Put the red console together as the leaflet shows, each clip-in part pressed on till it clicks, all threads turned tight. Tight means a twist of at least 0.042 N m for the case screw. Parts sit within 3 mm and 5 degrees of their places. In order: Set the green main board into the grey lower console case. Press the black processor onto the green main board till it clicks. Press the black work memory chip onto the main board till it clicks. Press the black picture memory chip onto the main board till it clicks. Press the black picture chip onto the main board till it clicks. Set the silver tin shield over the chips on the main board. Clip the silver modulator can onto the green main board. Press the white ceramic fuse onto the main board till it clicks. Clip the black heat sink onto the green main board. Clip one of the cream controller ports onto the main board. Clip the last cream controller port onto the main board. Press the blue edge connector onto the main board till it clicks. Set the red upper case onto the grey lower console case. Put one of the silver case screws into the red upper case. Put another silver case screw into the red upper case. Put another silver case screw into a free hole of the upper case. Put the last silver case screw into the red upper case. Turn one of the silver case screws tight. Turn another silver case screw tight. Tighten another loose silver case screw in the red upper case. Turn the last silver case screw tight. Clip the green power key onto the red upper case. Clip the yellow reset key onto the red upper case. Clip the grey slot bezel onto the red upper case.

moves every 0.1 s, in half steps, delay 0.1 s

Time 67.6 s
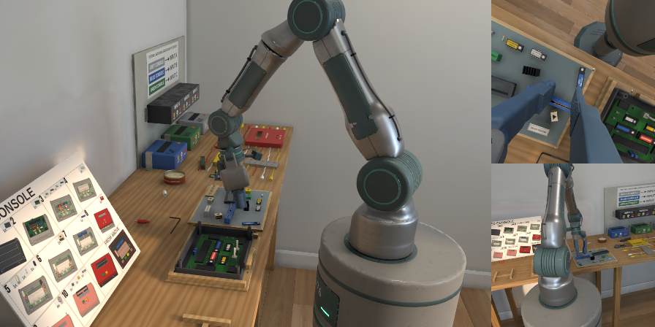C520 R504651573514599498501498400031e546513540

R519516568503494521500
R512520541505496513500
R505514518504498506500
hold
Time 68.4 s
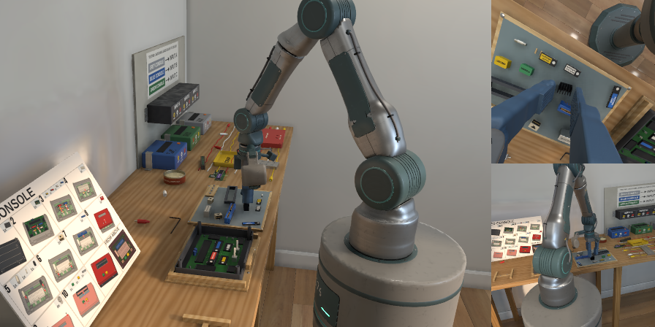C520 R507655586500600500505500400031e549515546

R501504498
R498510499
R498516499
R500518500
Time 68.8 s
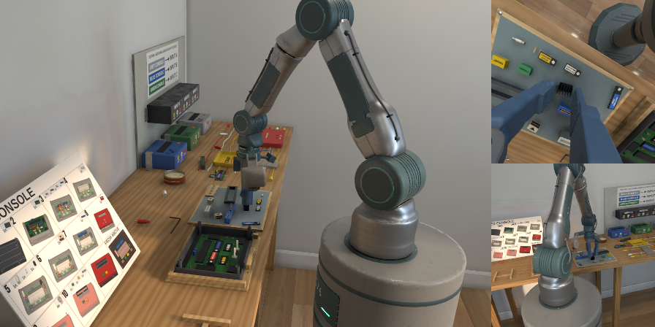C520 R506657586500600500505500400031e547516547

R503520499
R503518499
R502510501
hold
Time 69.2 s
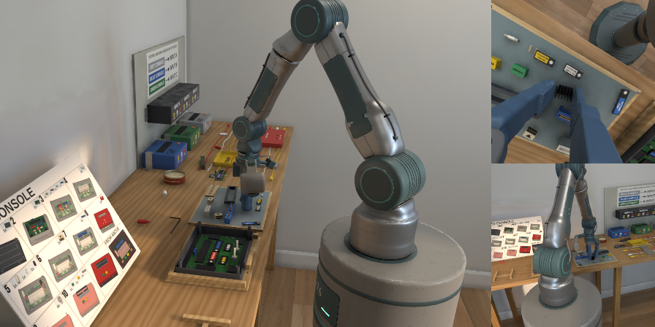C520 R506662587500600500505500400031e545518549

R502496501
R503496499499502502486
hold
R503498499500500500500
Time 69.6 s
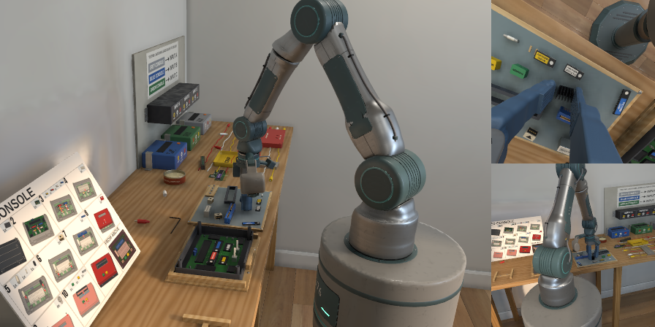C520 R507661587500600500505500400027e545518549

hold
hold
hold
R501488498
R501478498500500500490
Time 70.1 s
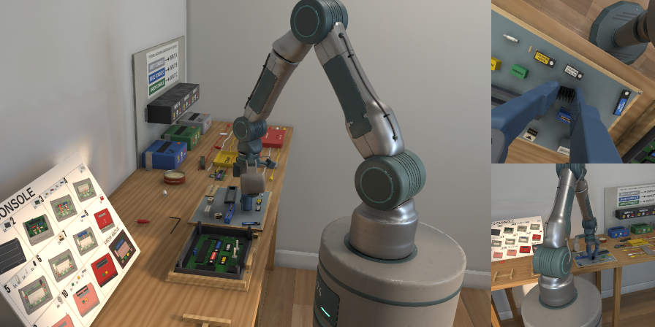C520 R507661587500600500505500400024e546518549

R495472491
R491476487
R492496488
R497518492
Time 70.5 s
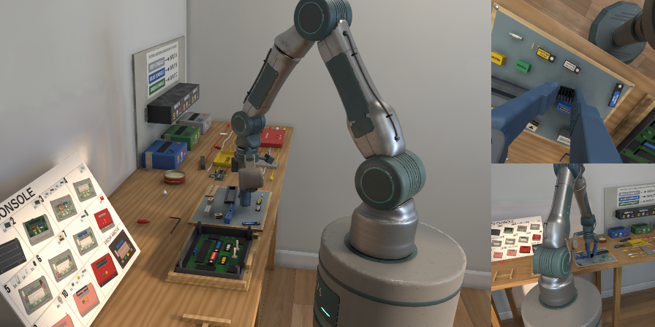C520 R505657585500600500505500400024e547516546

R500524496
R501516498
hold
R503500499
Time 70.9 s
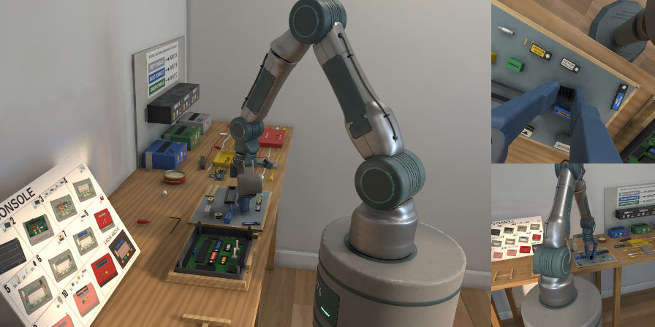C520 R505661585500600500505500400024e544518548

hold
R501498498
R501498498500500500510
R501498498500500500505
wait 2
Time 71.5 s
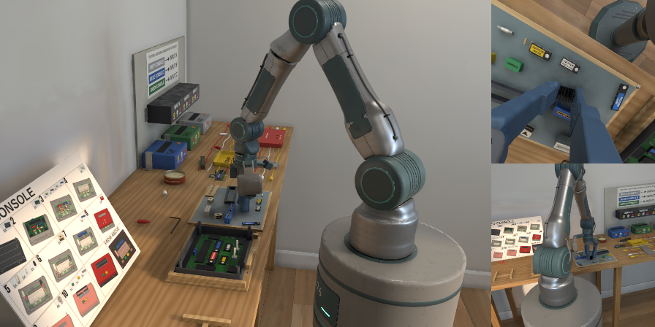C520 R504662585500600500505500400033e544518548

hold
R503496497
R503494497
R501486498
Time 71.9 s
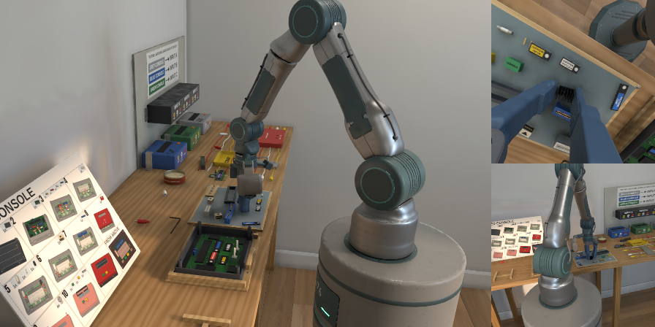C520 R505661584500600500505500400029e544518548

R503478499
R504468502503494497500
R507462510505488494500
R506466516510480489500
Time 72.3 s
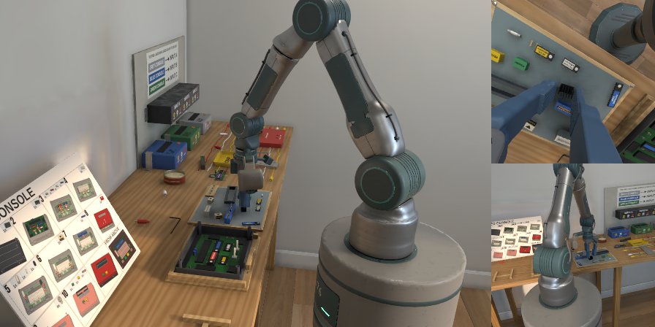C520 R505656585502600502509501400029e547515545

R508474521511474485491
R510482522515470483500
R511486525515470483500
R510490522515470483500
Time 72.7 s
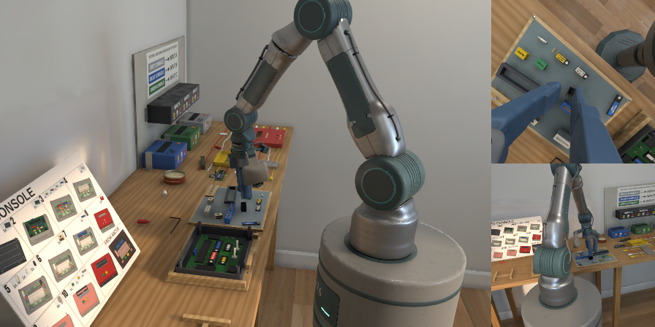C520 R506652590512598513530508405020e546515543

R509492524513470482500
R510494522513470482500
R509496524515470483500
R511496523515470483500
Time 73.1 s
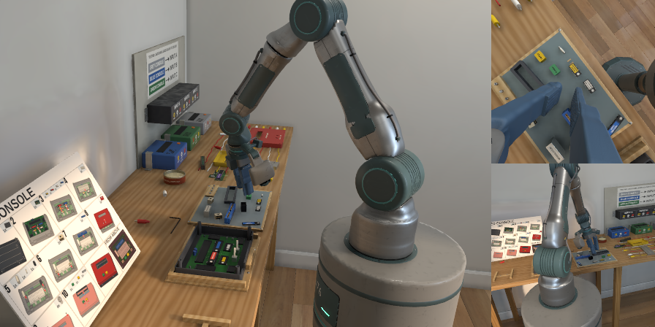C520 R508651596520595526551512415020e543516542

R511496523515472483500
R509498524515472483500
R507498523515470483500
R507498523515470483500
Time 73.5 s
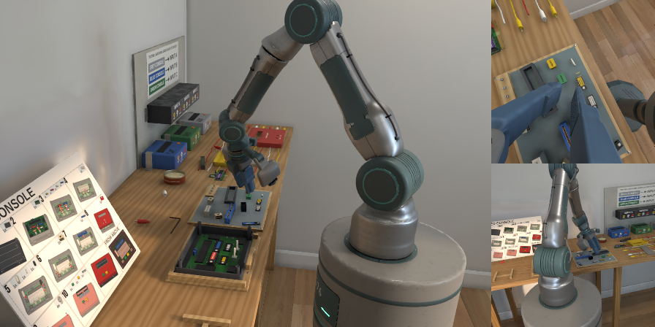C520 R509651601525588540570512430020e540517542

R509496524515470483500
R509498524515470483500
R509498524514470484500
R507498523514470484500
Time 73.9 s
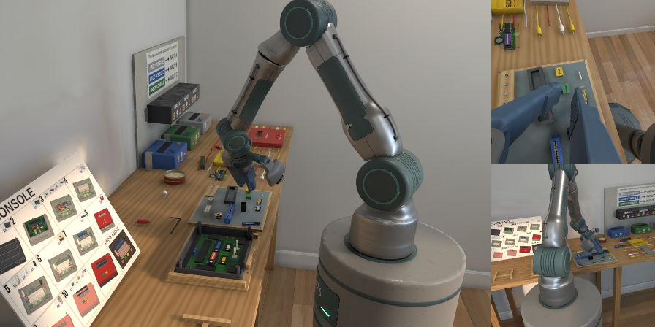C520 R511651606524581554585509448020e538519542

R508498521515470483500
R507500523515470483500
R507502523515472483500
R507504523514472484500
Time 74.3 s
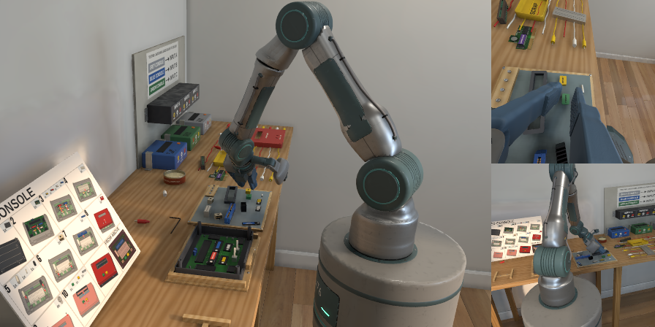C520 R512651612521571567595502468020e535521543

R504506520513474486500
R505510513510480489500
R503512508506486492500
R503508503504492495500
